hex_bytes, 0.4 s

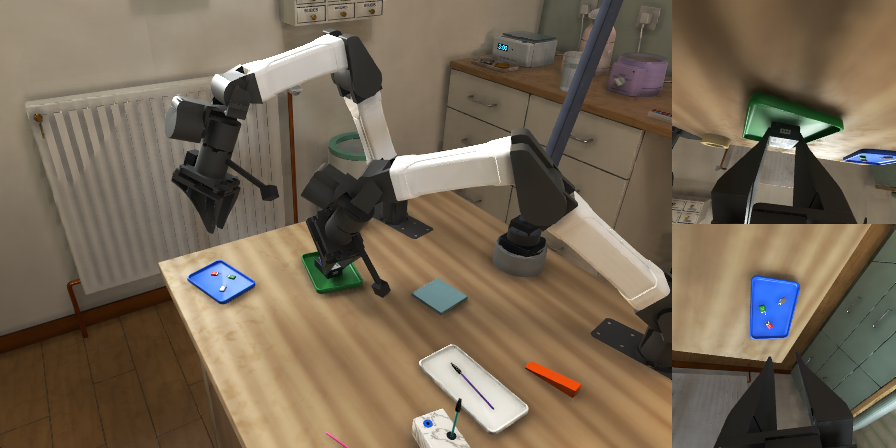R -226 494 831, -36 92 -13, -33 -25 -91, 30. L -6 595 831, -31 78 54, -87 0 -49, 34. Camera 617, 0 51 86, 100 0 0

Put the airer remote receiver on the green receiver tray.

8008008008008008009877F78048077F57EF80B4E2
